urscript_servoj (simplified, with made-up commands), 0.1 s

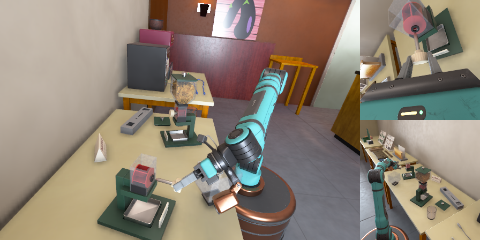R joints -55 10 95 -53 49 -64, 632 591 176, 79 8 -61, -31 -81 -50, 37. Camera 706 1036 600, -11 -90 -42, -99 9 9
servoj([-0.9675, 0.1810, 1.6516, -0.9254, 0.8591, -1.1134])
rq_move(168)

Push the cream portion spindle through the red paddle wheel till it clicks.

servoj([-0.9643, 0.1856, 1.6468, -0.9263, 0.8677, -1.1076])
rq_move(254)
